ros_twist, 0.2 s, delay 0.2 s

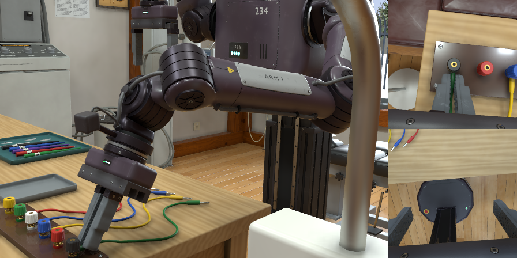R 364 -93 1102, 0 0 -100, 0 -100 0, 110. L 709 189 878, 50 1 -87, 2 -100 0, 5. Camera 1005 692 1151, -69 -70 -20, -72 70 2

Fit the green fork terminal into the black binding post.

right_twist: {linear: {x: -0.002, y: 0.000, z: 0.001}, angular: {x: 0.00, y: 0.00, z: 0.00}}
right_gripper: {position: 0.110}
left_twist: {linear: {x: 0.005, y: 0.000, z: -0.002}, angular: {x: 0.00, y: -0.05, z: 0.05}}
left_gripper: {position: 0.000}
